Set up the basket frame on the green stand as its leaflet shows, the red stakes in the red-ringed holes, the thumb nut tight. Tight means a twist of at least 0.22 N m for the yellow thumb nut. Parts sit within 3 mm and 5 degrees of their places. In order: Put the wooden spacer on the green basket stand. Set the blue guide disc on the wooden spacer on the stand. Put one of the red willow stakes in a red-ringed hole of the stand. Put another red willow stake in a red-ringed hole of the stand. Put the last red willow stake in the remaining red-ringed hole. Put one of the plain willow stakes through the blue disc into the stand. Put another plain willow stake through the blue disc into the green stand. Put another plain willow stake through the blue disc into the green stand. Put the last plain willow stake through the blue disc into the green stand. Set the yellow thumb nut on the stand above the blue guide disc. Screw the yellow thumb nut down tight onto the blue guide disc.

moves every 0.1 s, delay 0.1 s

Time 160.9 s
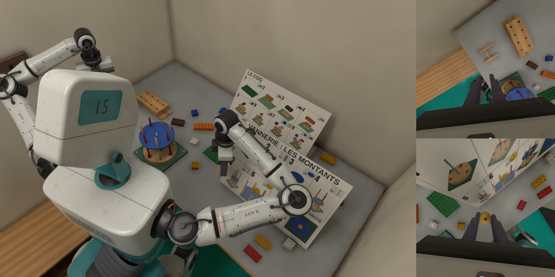C550 R509721398500600499498499400032e556673344 L390696471500600500592500540025e330651431

R450480537e467469548
R449480537e463475546
R449480536e459480544
R448480536e454474536
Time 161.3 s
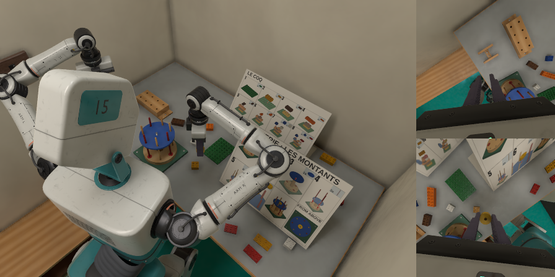C550 R487712414500600499498499400032e541660366 L390696471500600500592500540025e330651431

R447481535e450474531
R447482535e447482530
R447484534
R447488531
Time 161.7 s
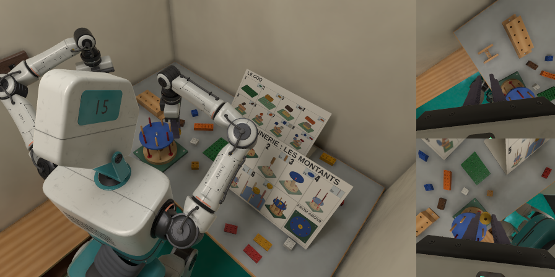C550 R464704430500600499498499400032e519651382 L390696471500600500592500540025e330651431

R455497526
R466506520
R482513512
R494515505
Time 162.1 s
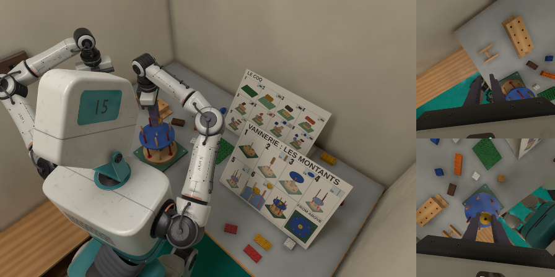C550 R444702440500600499498499400032e497651391 L390696471500600500592500540025e330651431

R500510501
hold
hold
hold
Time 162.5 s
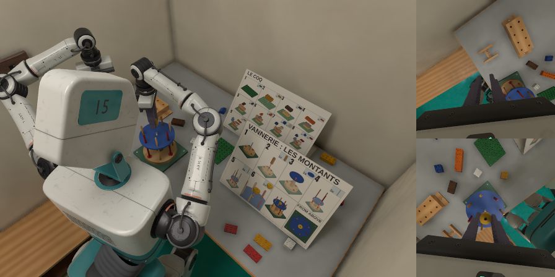C550 R442706442500600500499500400032e497653392 L390696471500600500592500540025e330651431

hold
R500506500
R500512500
R500518501e503504501
R500521501
